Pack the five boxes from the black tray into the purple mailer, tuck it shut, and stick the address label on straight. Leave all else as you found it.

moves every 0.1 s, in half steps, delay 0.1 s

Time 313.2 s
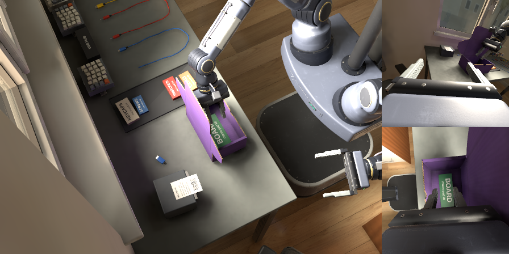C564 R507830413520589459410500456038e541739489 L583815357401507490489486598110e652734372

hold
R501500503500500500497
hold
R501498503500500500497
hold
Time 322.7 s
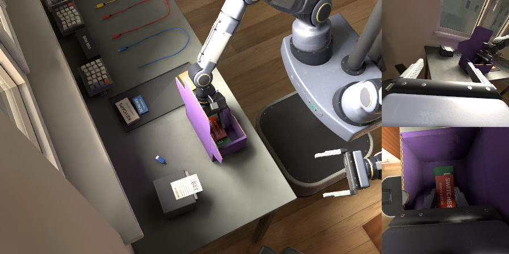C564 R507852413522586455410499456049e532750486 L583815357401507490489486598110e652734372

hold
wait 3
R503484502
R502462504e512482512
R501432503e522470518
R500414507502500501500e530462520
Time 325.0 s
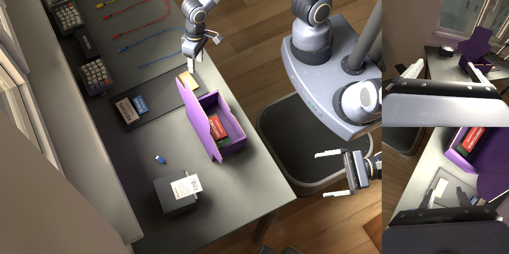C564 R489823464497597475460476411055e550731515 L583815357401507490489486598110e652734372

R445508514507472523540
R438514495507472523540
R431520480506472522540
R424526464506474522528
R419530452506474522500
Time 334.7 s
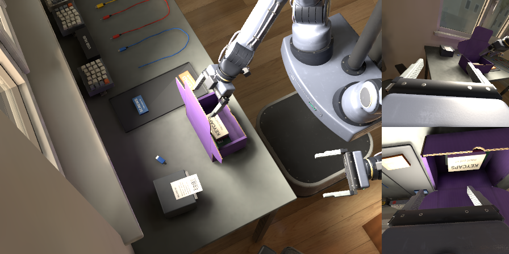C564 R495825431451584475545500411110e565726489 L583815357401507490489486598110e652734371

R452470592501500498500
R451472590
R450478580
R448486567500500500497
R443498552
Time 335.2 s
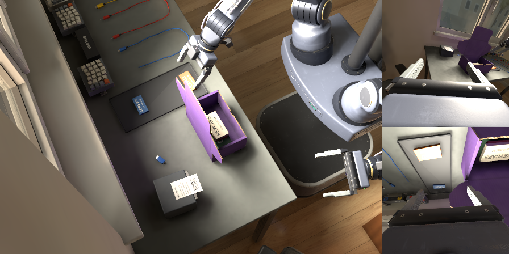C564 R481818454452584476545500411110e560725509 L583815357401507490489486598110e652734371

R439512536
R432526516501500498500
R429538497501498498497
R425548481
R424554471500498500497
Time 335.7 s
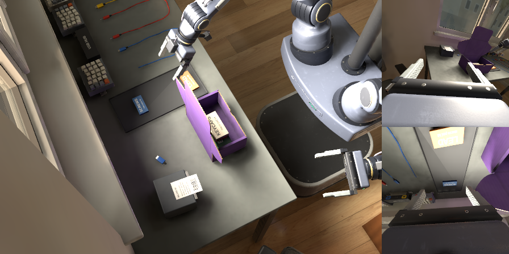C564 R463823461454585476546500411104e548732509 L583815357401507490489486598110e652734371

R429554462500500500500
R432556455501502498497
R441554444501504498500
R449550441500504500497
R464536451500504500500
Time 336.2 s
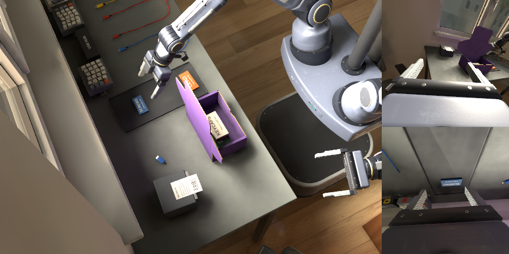C564 R444839450455586477545500411098e530749497 L583815357401507490489486598110e652734372

R478524466500504500497
R491510483
R498502496500500500497
hold
hold
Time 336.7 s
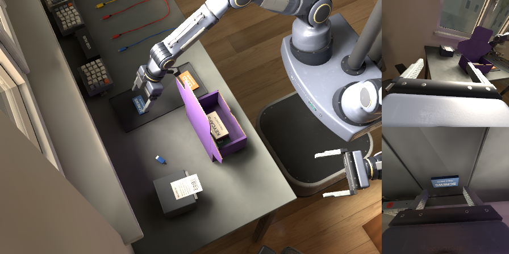C564 R438845442455587478543500410089e525757489 L583815357401507490489486598110e652734372

hold
hold
R502496501
hold
hold
R502498501
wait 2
R498506499
R495516497500500500497
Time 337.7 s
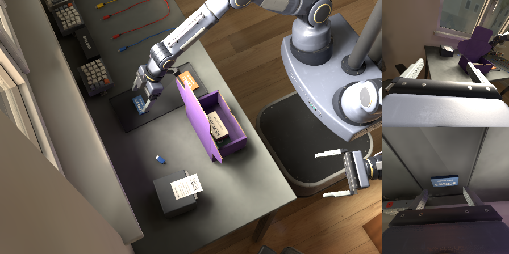C564 R438845442455587478544500410089e525757489 L583815357401507490489486598110e652734372

R493526496
R490528497
R490524497499500502497
R492522498499500502497
R494514499
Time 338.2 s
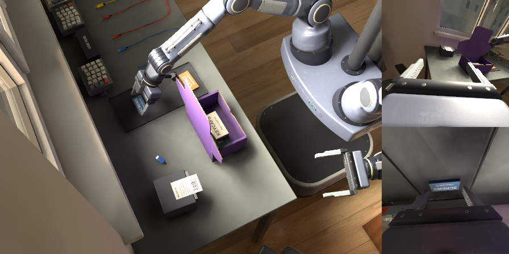C564 R436851441455587478544500410085e522762487 L583815357401507490489486598110e652734372

R498510499500500500497
hold
hold
R502500501500500500497
hold
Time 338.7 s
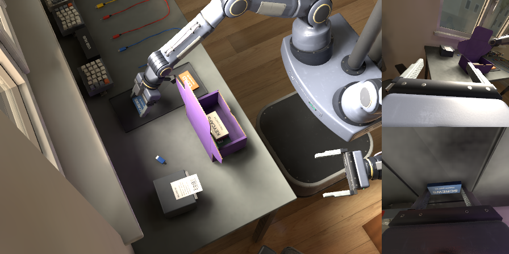C564 R435854440455586478543500410080e521764486 L583815357401507490489486598110e652734372

R502500501500500500497
hold
R501500503500500500497
hold
R501498503
R505490503
R510476506500500500497
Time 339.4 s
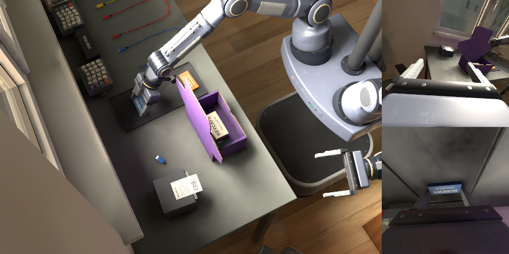C564 R435854440455586478543500410074e521764486 L583815357401507490489486598110e652734372

R520458514
R529448526
R543454549
R555462568
R565466567
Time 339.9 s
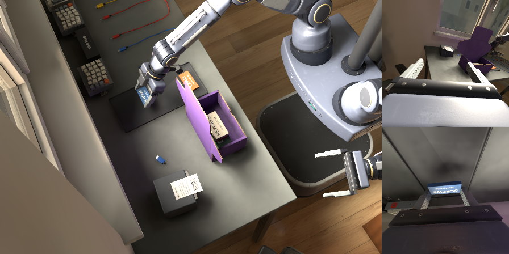C564 R442844447455586478543500410074e527753492 L583815357401507490489486598110e652734372

R575466558
R585464537
R592462518
R593464493
R590470474
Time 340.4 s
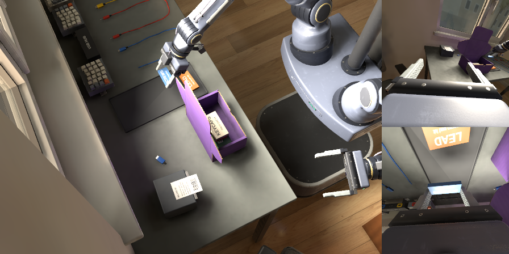C564 R463834459454586478543500410074e543735503 L583815357401507490489486598110e652734371

R584478452
R577486434
R569494420
R563500414
R563500410e534502439
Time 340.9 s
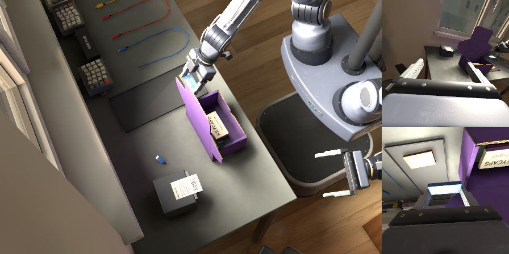C564 R485829445455586478543500410074e558727494 L583815357401507490489486598110e652734371

R563500407
R561500413
R559500417
R546500434
R530500457
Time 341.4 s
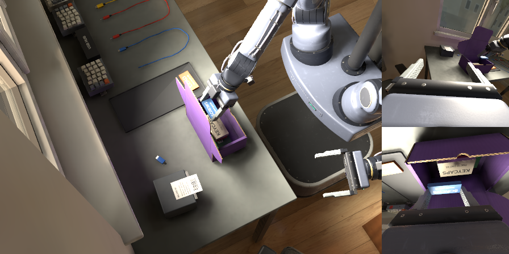C564 R501830420455587479543500410074e569729477 L583815357401507490489486598110e652734372

R516500481
R505498496
hold
hold
hold
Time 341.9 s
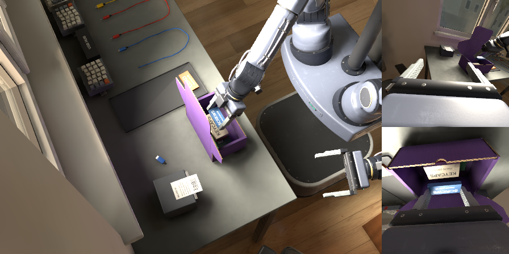C564 R505830414455587478543500410074e571730473 L583815357401507490489486598110e652734372

R498500503500498500500
R493506503
R493524503500498500500
R495542504500498500500
R498554503
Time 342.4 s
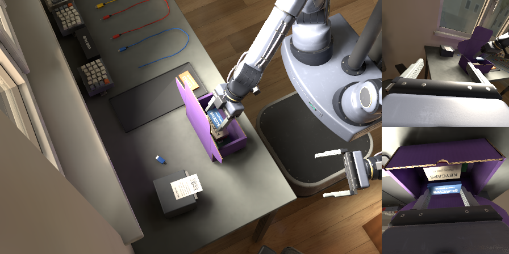C564 R504834414455587478545500411074e570731472 L583815357401507490489486598110e652734372

R499554502
R501540503
R501520503500500500512
hold
R501500503
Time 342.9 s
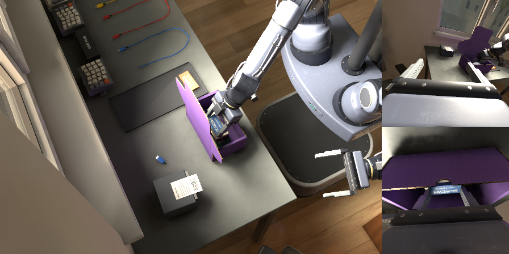C564 R504844414455587478545500411074e568736464 L583815357401507490489486598110e652734372

hold
hold
hold
R501486503
R501466503
R500442504498500499500
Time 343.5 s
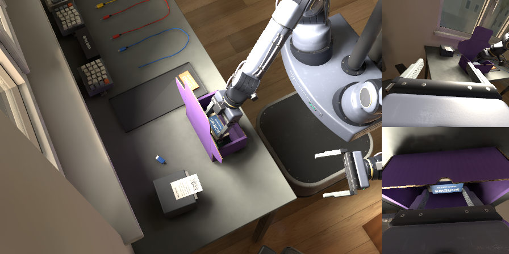C564 R504842414455587478545500411086e568735465 L583815357401507490489486598110e652734372

R499434509498504496500
R493446519496512488500
R488464528494518483500
R482480534494522478500
R484488535494524475500
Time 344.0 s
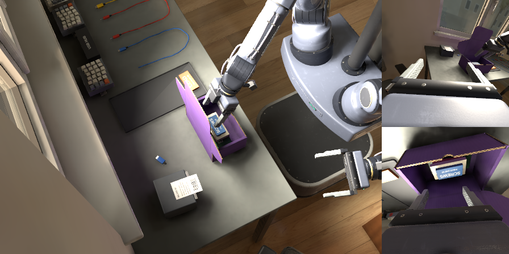C564 R502829419462590479535493407086e565730478 L583815357401507490489486598110e652734372

R485492537494524475500
R484492539491526476500
R484496539492526474500
R483500541494526475497
R483506544494526475500
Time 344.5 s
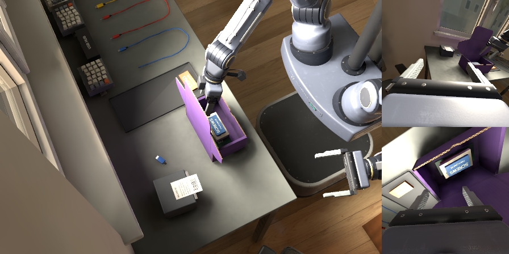C564 R497828428480596480509481402086e557730487 L583815357401507490489486598110e652734372

R484508546493524477500
R483512548491524476500
R482514550492526474500
R481518551494526475497
R482522550494524475500
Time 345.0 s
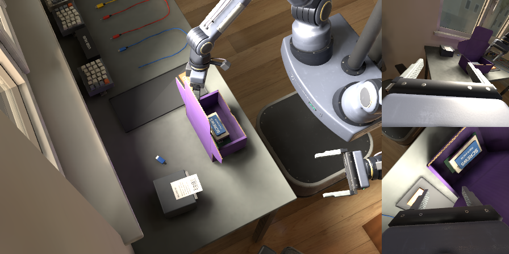C564 R492831441497597476480476405080e549733494 L583815357401507490489486598110e652734372

R484522551494524475497
R482520550493526477500
R484520546493526477497
R485518545492526474500
R488518539492524474497
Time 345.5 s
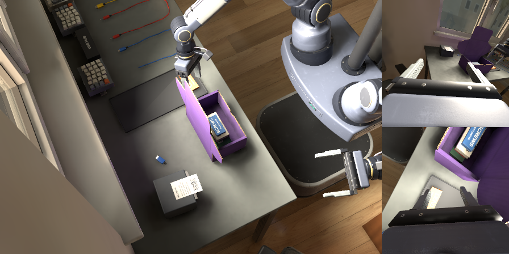C564 R487837454513594468452478415074e540738499 L583815357401507490489486598110e652734372

R488516535493524477500
R489514531493524477497
R493514528494526475500
R492512525494526475497
R492510521493524477500
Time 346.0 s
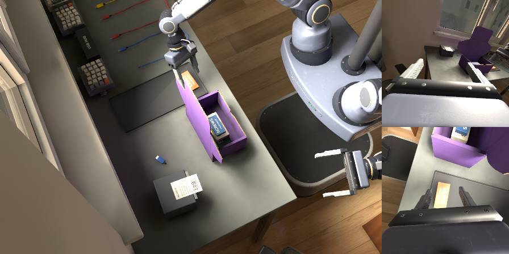C564 R484842463526587458429487431065e532745504 L583815357401507490489486598110e652734372

R493510519493524477497
R496510519493524477500
R495508516494518483497
R497504510497510489500
R500502504499506495497
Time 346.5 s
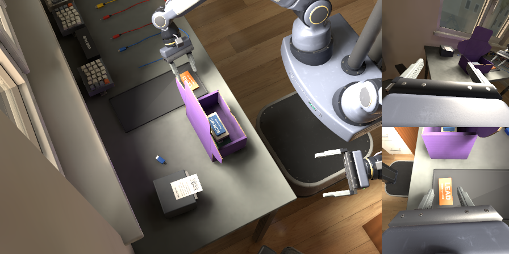C564 R482845467532578447415499447059e526752508 L583815357401507490489486598110e652734372

hold
R502498501500500500497
R502498501
R502500501500500500497
R503506499
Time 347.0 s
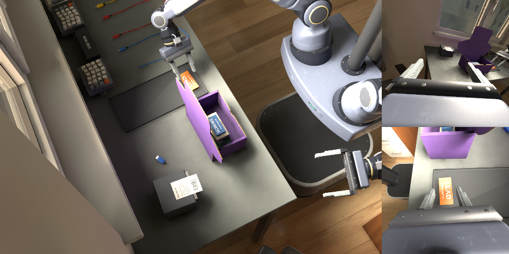C564 R482845467533578446414500448050e525753508 L583815357401507490489486598110e652734372

R505516496500500500497
R506524494
R507528492500500500497
R507526492
R507522492
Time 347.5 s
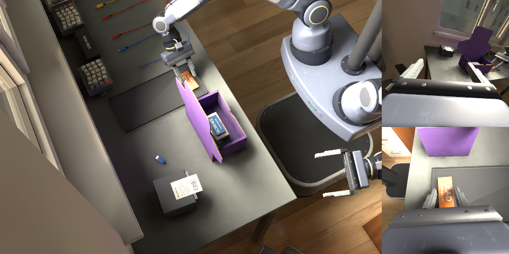C564 R483850466533578446414500448044e524755507 L583815357401507490489486598110e652734372

R506514494
R502508497
hold
R502500501
R502500501500500500497
hold
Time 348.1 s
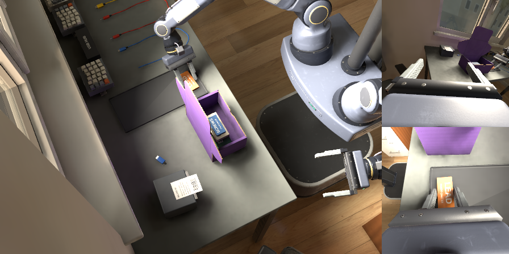C564 R483853465533578446414500448044e522757507 L583815357401507490489486598110e652734372

hold
R502500501500500500497
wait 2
R502498501500500500497
R500490504
R498478508
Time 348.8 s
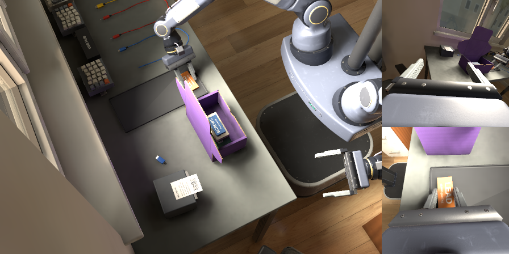C564 R483853465533577446414500448039e522757507 L583815357401507490489486598110e652734372

R497460512
R502444513
R513440505
R529442494500502500500
R539446477
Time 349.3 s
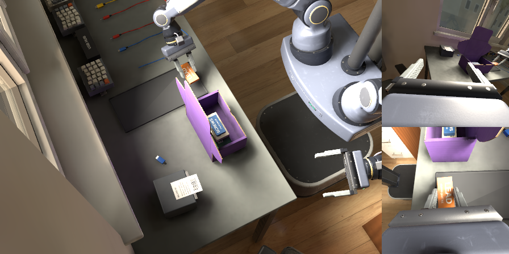C564 R484841467533578446414500448039e527751509 L583815357401507490489486598110e652734372

R548452459500502500500
R551462437500504500500
R553470422500506500500
R548478412500504500500
R541484404500504500500
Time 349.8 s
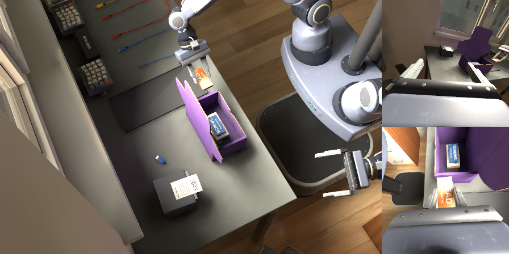C564 R498830451530578445412500452039e538739507 L583815357401507490489486598110e652734372

R533492401500504500500
R527498400500504500500
R525502396498504499500
R522502401498504499500
R517500424499504502500
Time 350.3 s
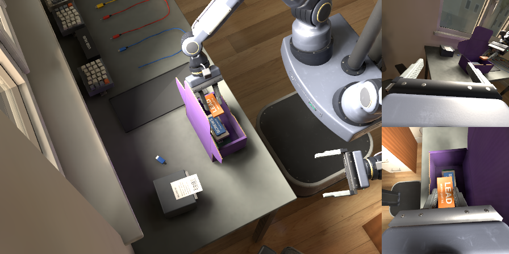C564 R506829423529578444411501455039e540738495 L583815357401507490489486598110e652734372

R512498453
R505498480
hold
R501498503
hold
hold
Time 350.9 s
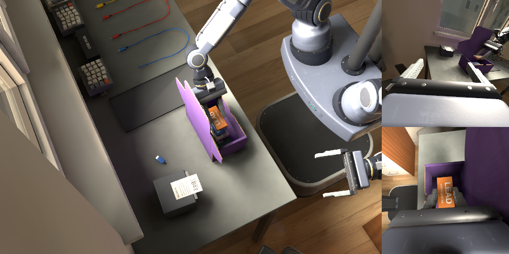C564 R508829413527578443410500456039e541740489 L583815357401507490489486598110e652734372

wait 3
R501500503
hold
hold
R501498503
R501506503
R499522502
R499540502
R499552502
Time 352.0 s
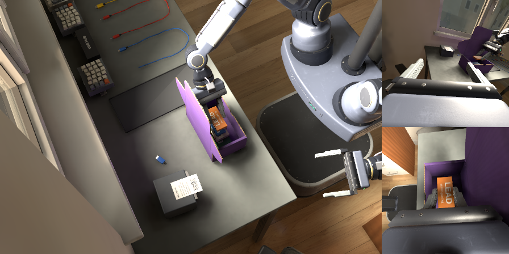C564 R507832413527578443410500456039e540741489 L583815357401507490489486598110e652734372

R501546503
R501526503
R501512503500500500512
hold
hold
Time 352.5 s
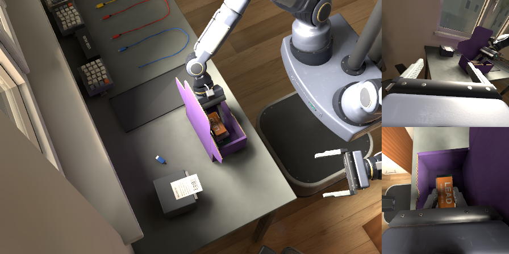C564 R507842413528578443410500456039e536745487 L583815357401507490489486598110e652734372

hold
hold
hold
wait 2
R502486501 L489498503498504496460
R501470503 L475496506494510494460
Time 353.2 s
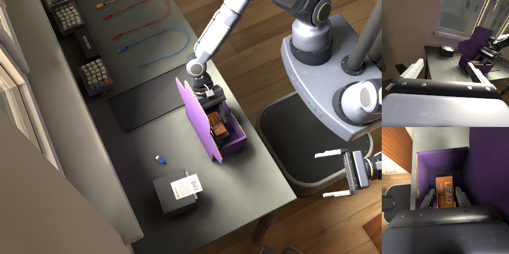C564 R507842414528578444410500456051e535745487 L583815357401507490489486598110e652734372

R498452508 L457494509492518490460
R497438517 L440494511488526486500
R492440542 L436494510487528483460
R483448567502500501474 L434494509487528483460
R472454581 L433494511485530482460
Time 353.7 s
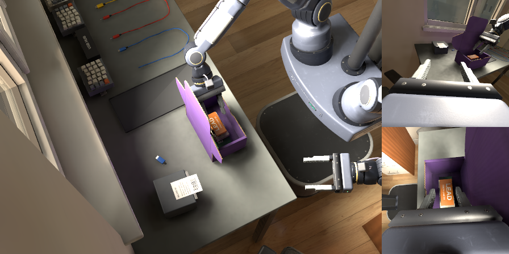C564 R506829418527578444410500456051e540739492 L570815358402518508507495600067e649732375

R463458581 L435496512485530482472
R447460580 L436496510485530482500
R440462574 L438494510487528483500
R435460570502500501500 L438494510487528483500
R437462567 L440494511487528483500
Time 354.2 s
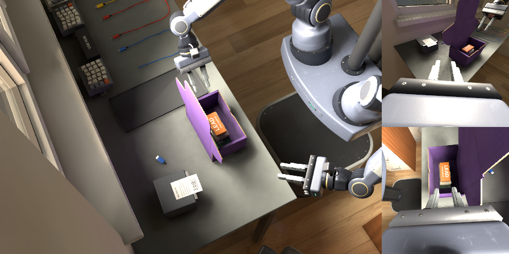C564 R494818439527578444410500456025e541737502 L551813361412536531535504594025e643732373

R439470555500500500500 L443496510487528483500
R441476540 L444496511487530483500
R448486513 L447496510485530482500
R457494493 L448494509485528482500
R470498487 L448494509487528483500
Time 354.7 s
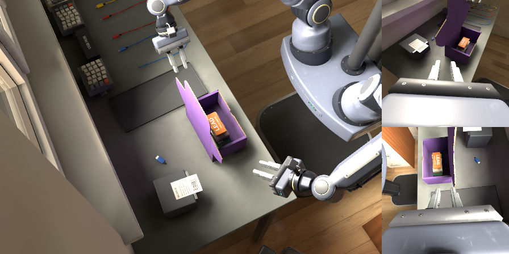C564 R477810451527579445410500456025e534743504 L535813363431555547560507579025e632736368

R483498490 L450496510487530483500
R493498496 L452494511487530483500
L453494509487528483500
L453494509486528485500
L454494507488528486500
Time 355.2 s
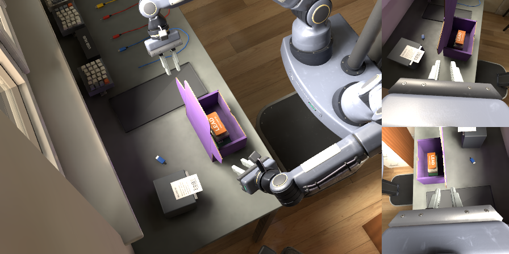C564 R472810449527579445410500456025e531747502 L520811366457571555581504559025e612742365

L465494505490520489500
L479496504492512493500
L492496502
L499498502498502499500
hold
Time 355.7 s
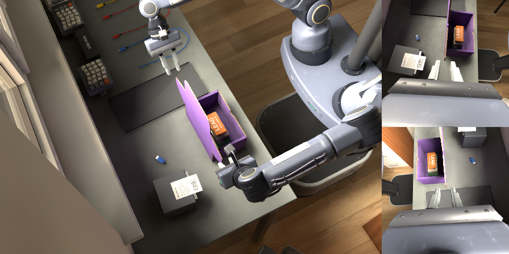C564 R472810449527579445410500456025e531747502 L512810367473579555590500544025e598749367

hold
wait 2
R503498499
L504496500
hold
L502498501
